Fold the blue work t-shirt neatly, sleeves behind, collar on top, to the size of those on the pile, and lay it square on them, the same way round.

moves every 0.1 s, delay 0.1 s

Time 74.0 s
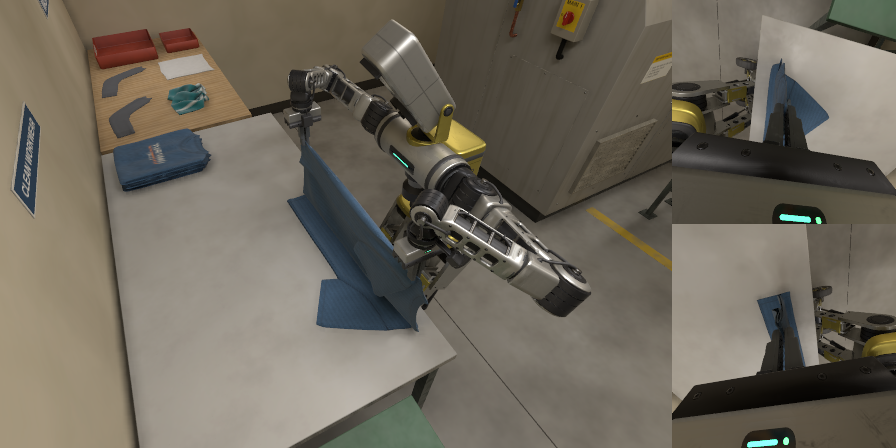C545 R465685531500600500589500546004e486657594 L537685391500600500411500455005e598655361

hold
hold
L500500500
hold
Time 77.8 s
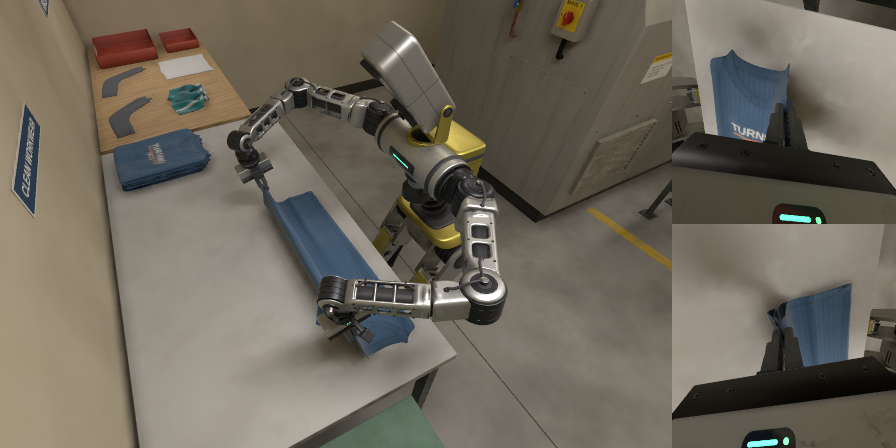C545 R428720512521597511587476544004e458655564 L500720372521597511413524456005e560658359

R484514493502500497500 L485515492502500497500
R485515492502500497500 L485516492502500497500
R486516493502500497500 L486516493501500496500
R486517493502500497500 L487517493501500496500
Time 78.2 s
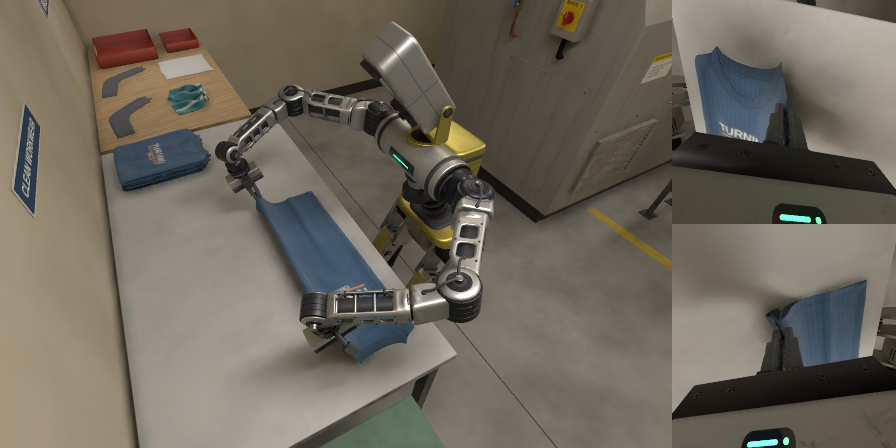C545 R421726508527596513585470543004e454658553 L493726369526596514415529457005e550661362

R487517493502500496500 L487517493502500496500
R487517493502500496500 L487517493502500496500
R487516494502500496500 L486516493502500496500
R488515494502500496500 L488515493501500496500
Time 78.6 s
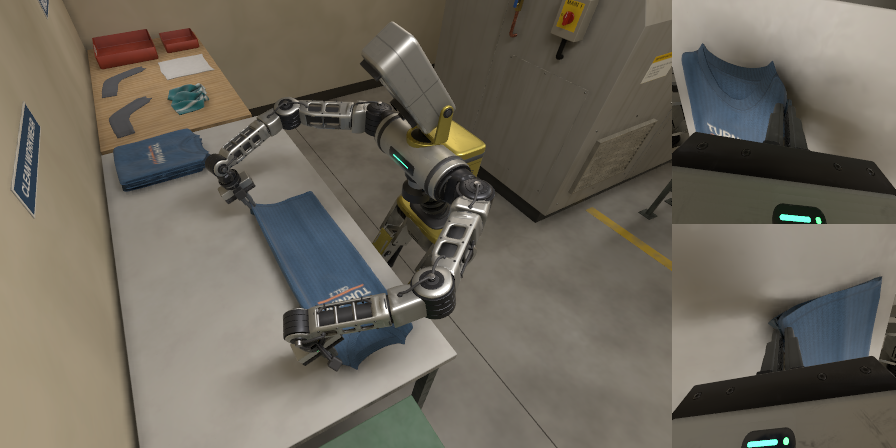C545 R415734506532593516583464542004e451663541 L487734366532593517417536458005e539666367

R489514494502500497500 L490514494501500497500
R491511496502500498500 L492511495501500498500
R494508498 L494508497501500498500
R497504499501499500500
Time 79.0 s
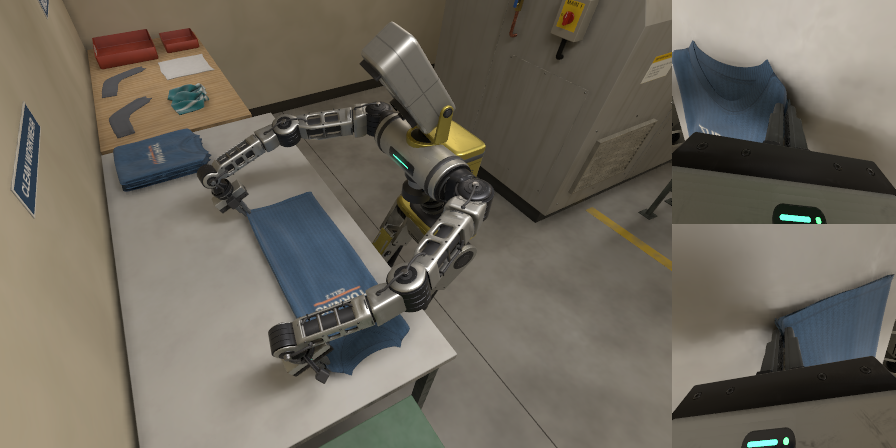C545 R411739503537591518581458541005e451670526 L483739364537591519419541459005e529671375

L499501499
R500500500
hold
hold
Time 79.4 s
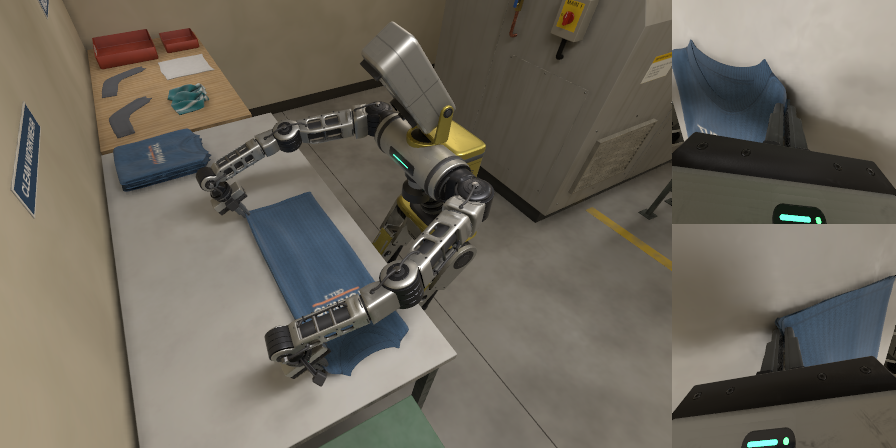C545 R410741503537591519581458542005e452672523 L482741363538591520419542459005e527673377

hold
R500500499 L500500501
R501500498500501500517 L499500502500500500518
R500500498 L498500501
R499500498500500500508 L498499500500500500515
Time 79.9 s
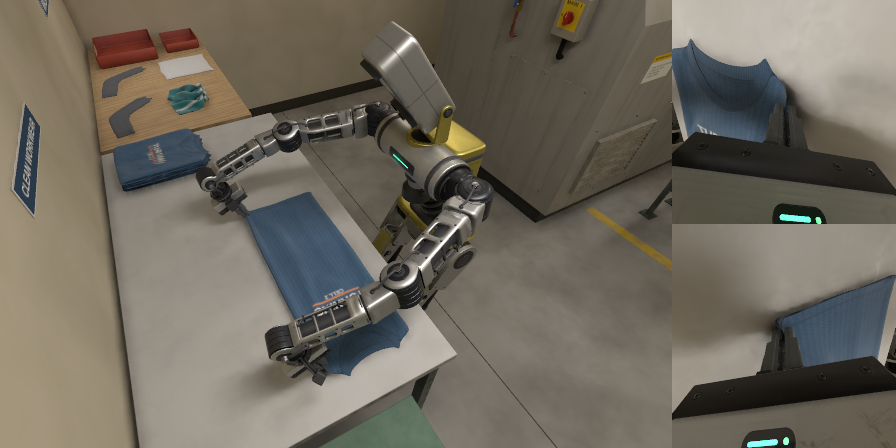C545 R410741502537591519581458541015e452672523 L482741364538591520419542459009e527673377

R498498498 L498498500499500501500
R497495499499500502503 L497495499499500502503
R495491498497500505500 L495491498498500504500
R494488497496500507505 L493488497496500507505
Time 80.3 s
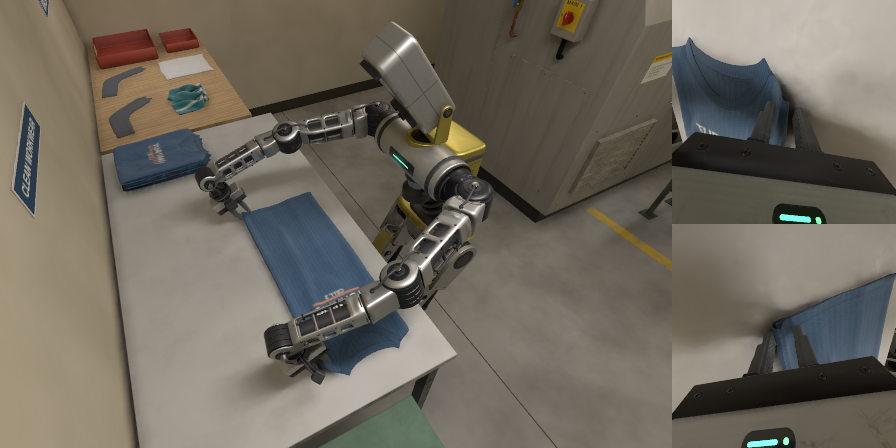C545 R409740502537591519581459541026e452671523 L481740363536591519419541458027e527672377

R493483496495500510500 L493484496495500510500
R494479497494500512509 L494479496494500512508e525477481
R497475499493500513500 L498475499493500513500e529477479
R501474500493500513506 L501474501493500513507
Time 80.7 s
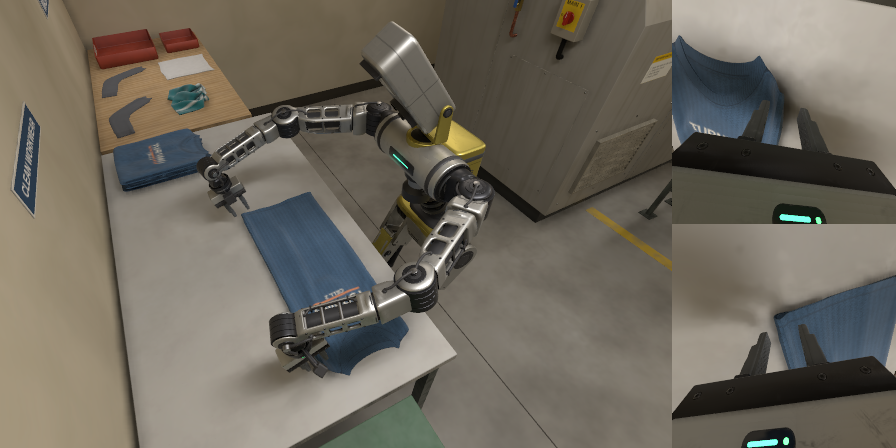C545 R406733501523596512586474544040e451663535 L478733362523597512414526456040e534665370

R504475502494500512500 L504476502494500512500
R507476503494500510503 L506477503495500511503
R508482503495500508500 L507482504497500508500
R506487503497500505500 L506486504498500505500
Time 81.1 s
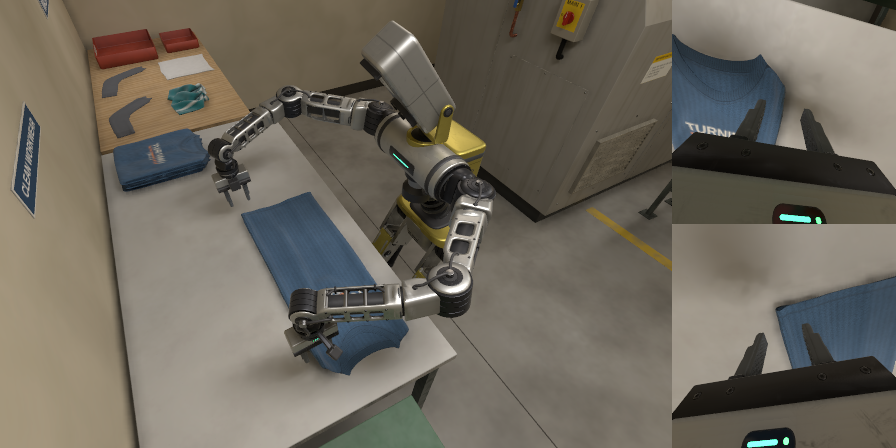C545 R408722501505600503589494545049e454655551 L479722363505600502411506454050e548658363

R503493502499500502500 L503493502499500503500
hold
hold
hold
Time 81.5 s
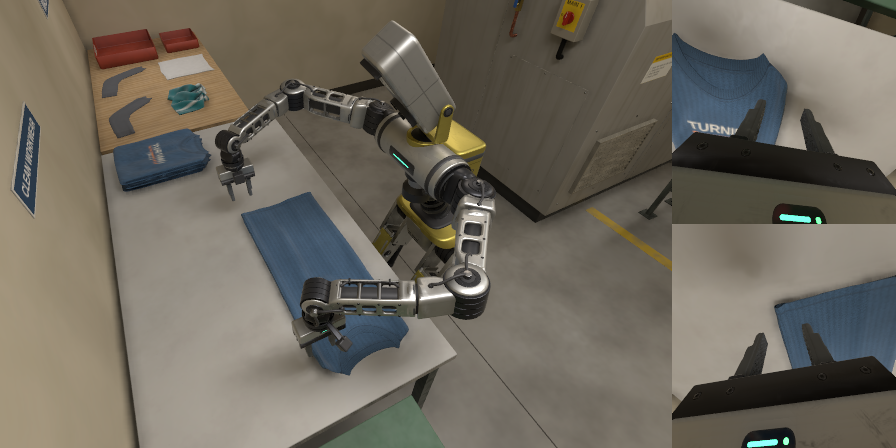C545 R410718502500600500589500545049e456653557 L481718364499600500411500454050e553657361

R511501497500495500500 L497500508500505500500
R523501495500490500500 L494500517500510500500
R532500492500486500500 L491500524500514500500e488497504
R538500490500484500503 L489501528500516500503e484495506
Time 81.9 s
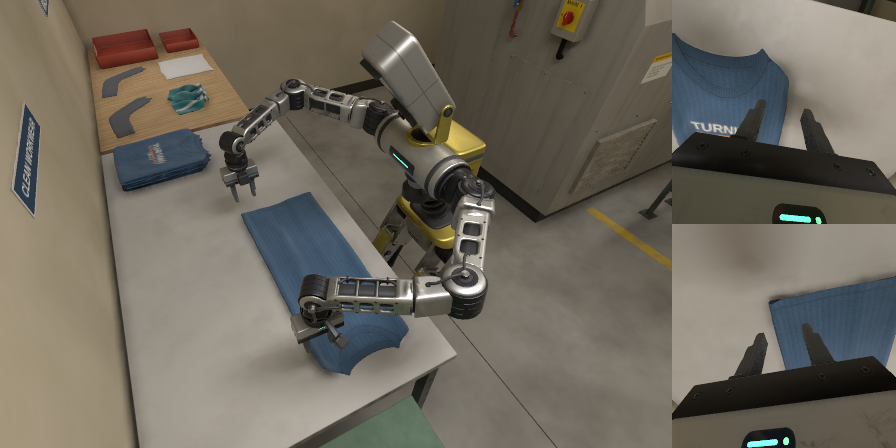C545 R414718501500600500586500551049e456653558 L480718367500600500408500461050e552657362

R541501489500483500500 L487501530500517500500e483498507
R540502489500483500500e503497505 L488501530500517500500e483501507
R539501487500482499500 L488501530500518500500e482500508
R539502486500482499500 L488502530500518500500
